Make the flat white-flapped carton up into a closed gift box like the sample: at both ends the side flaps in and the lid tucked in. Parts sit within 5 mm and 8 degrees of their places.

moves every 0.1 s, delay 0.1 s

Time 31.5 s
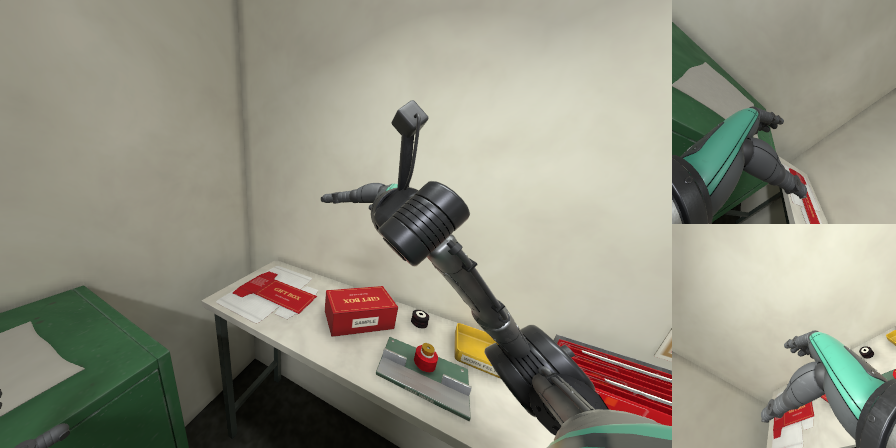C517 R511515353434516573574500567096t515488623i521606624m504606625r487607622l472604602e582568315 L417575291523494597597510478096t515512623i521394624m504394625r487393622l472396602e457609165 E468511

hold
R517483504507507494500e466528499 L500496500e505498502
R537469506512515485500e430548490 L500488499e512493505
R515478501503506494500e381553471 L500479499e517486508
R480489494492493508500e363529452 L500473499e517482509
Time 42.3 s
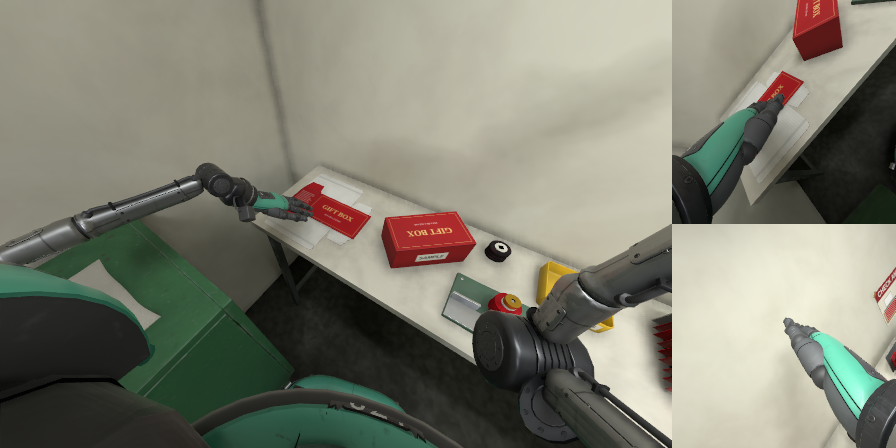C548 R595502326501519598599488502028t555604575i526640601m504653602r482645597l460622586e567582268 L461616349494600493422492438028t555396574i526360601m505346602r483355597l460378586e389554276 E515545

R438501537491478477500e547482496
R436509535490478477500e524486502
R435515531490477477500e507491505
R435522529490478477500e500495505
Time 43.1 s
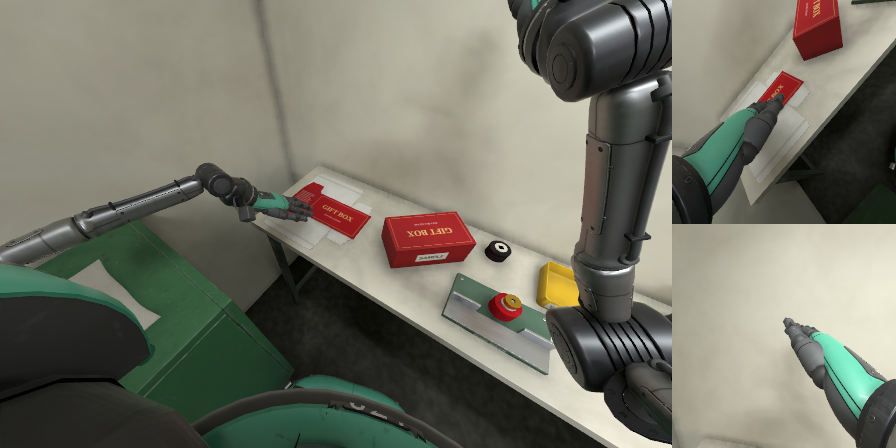C548 R545515350470555578557444561028t555604574i526640601m504653602r483645597l460622586e585574270 L461616349494600493422491438028t555396574i526360601m505346602r483355597l460377586e389554276 E515545

R451554510487480480500
R456559506487481481500
R463563502486481482500
R469566499486482482500e503503496
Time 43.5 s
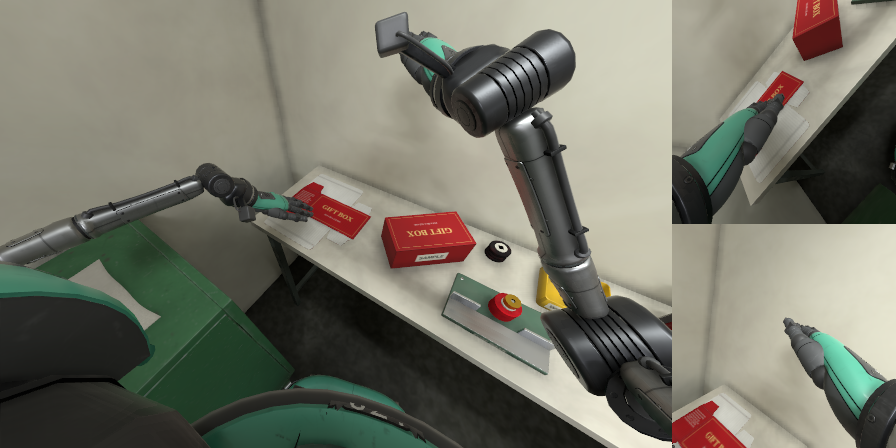C548 R525537354471575559522445581028t555604574i526640601m504653602r483645597l460623586e584574270 L461616349494600493422491438028t555396574i526360601m505346602r483355597l460377586e389554276 E515545

R475568496485483483500e505503496
R481570493485484485500e504504495
R487571490484485486500
R493571487484486487500
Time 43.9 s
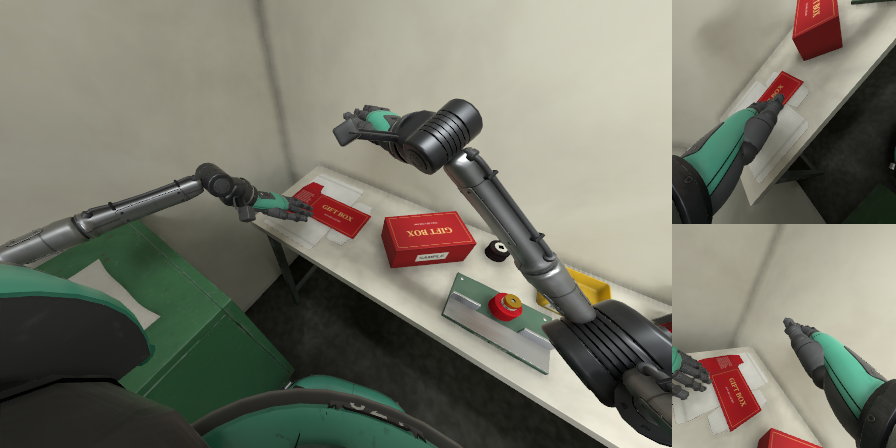C549 R515564352479591536490461592028t555604574i526640601m504653602r483645597l460623586e585575268 L461616349494600493422491438028t555396574i526359601m505346602r483355597l460377586e389554276 E515545

R499571483484487488500
R504569481484488489500
R509562480485490490500
R511554481486492492500
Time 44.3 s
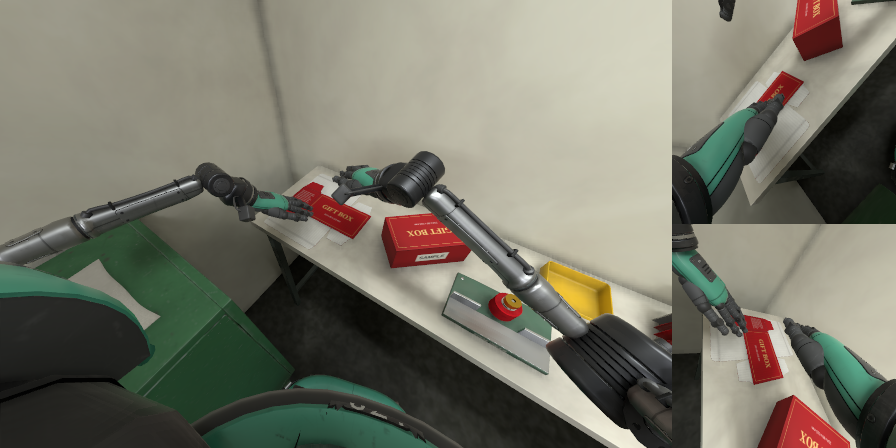C549 R514593345492599512467486593028t555604574i526641601m504653602r483645597l460623586e587578264 L461616349494600493422491438028t555396574i526359601m505346602r483355597l460377586e389554276 E515545

R512547482488493493500 Li500497496
R512541484489495494500
R508525490493497496500
R503510496
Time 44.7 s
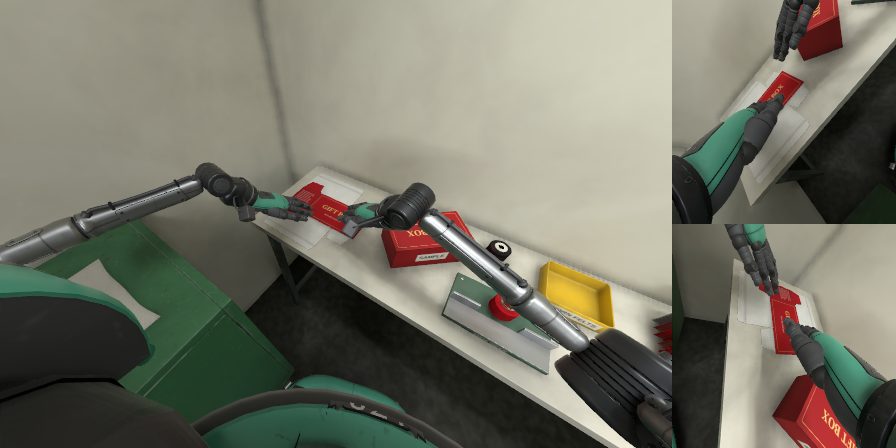C549 R520613337502600494458506590028t555604574i526641601m504653602r483645597l460623586e589581260 L461616349494600493422491438028t555396574i526359601m505346602r483355597l460377586e389554276 E515545

hold
hold
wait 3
R500498500
hold
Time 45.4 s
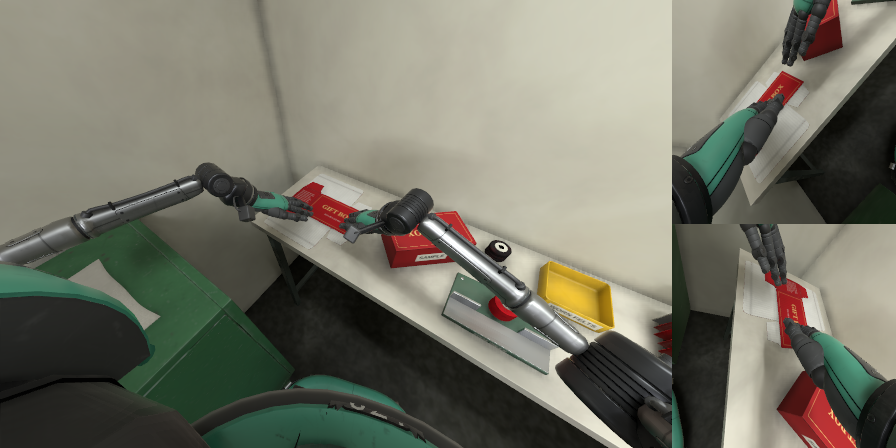C549 R520616336504600492457509590028t555604574i526641601m504653602r483645597l460623586e589581260 L461616349494600493422491438028t555396574i526359600m505346602r483355597l460377586e389554276 E515545

R500499500
hold
hold
R500515505e499500500 L500516505
R501529511 L500533511
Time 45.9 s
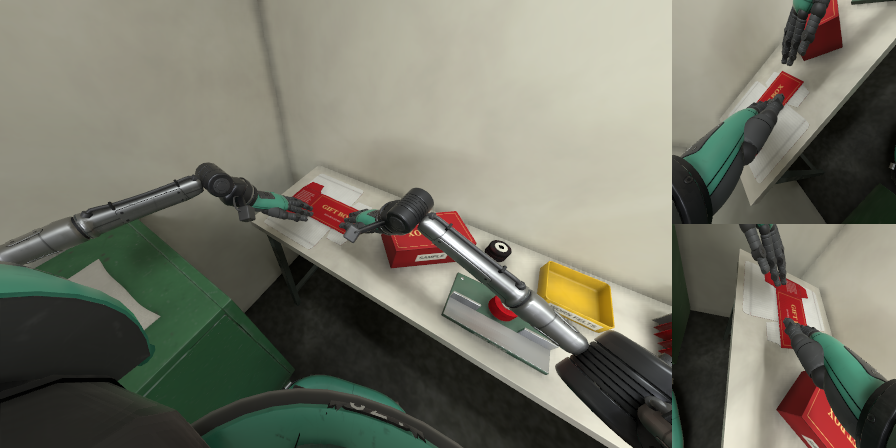C549 R520615336504600492457509590028t555604574i526641600m504653602r483645597l460623586e589581260 L461616349494600493422492438028t555396574i526359600m505346602r483355597l460377586e389554276 E515545

R501538514 L500543514500499501500
R501537514 L500542515
R501534512 L500538513
R501529510 L500533510
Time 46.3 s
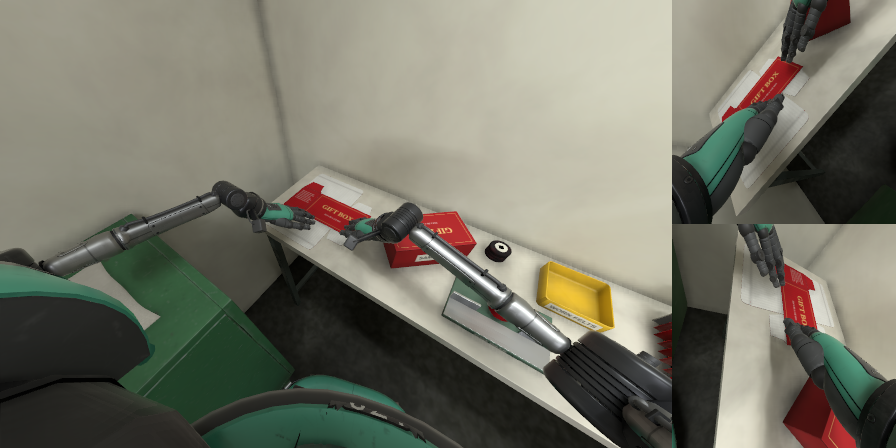C549 R521630342504600491457510590029t555604574i526641600m504653602r483645597l460623586e586582260 L461633354493600493422490438028t555396574i526359600m505346602r483355597l460377586e395563278 E515545

R501522506 L500524505
R500515502 L500517502
R500510500 L500512500501500500500
R500508499 L500510500
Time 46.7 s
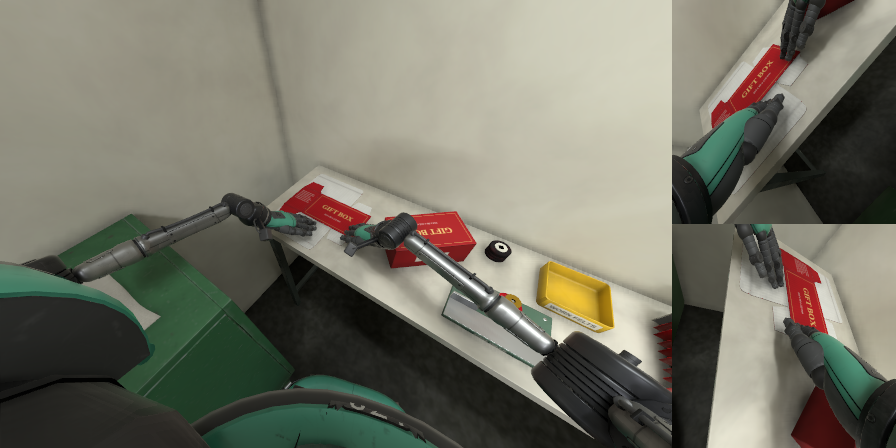C548 R521639344504600492457509590029t555604574i526641600m504654602r483645597l460623586e583584260 L461642357494600493422491438029t555396574i526359600m505346601r483355597l460377586e399568279 E515545

R500506500 L499508499
Ri500503497 Li501498497m500502503
Ri501502497 L500505500i501498497
R501503501i501502497 Li501498497m500504505
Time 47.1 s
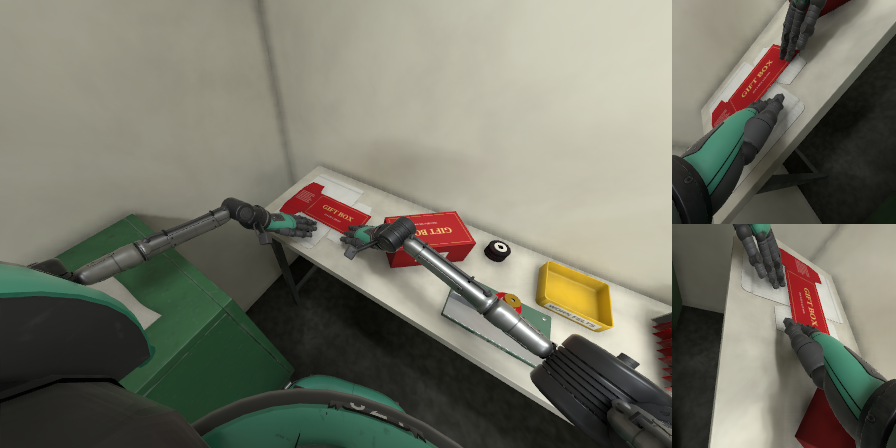C548 R521640345503600494457507590030t555604574i526642599m504655600r483645597l460623586e582585260 L461643357495600496422494438030t555396574i526358599m504344599r483355597l460377586e399569279 E515545

Li501498496
Rm501497503 Li501498496m500505506
R499503498 L498504498i501498495
R497504495m502496504 L496504495497501502500m500505506
R492505488498501499500 L493503491497502502500i501498496
